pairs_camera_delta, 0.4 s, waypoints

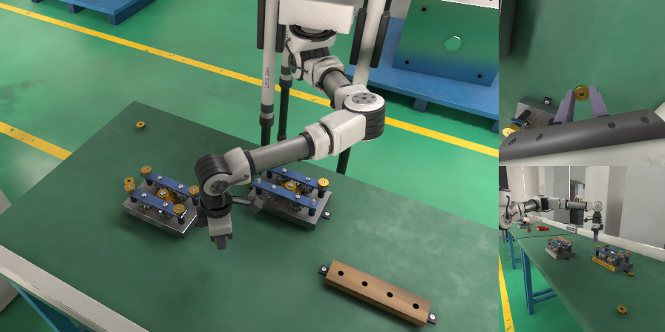R -68 172 945, 1 69 72, 19 71 -68, 27. Base. Camera 887, -1 -69 -73

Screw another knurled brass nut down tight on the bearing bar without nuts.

position x=+125 y=-63 z=+19 rotation rx=+0.5 ry=-18.2 rz=-18.9 grip=-10
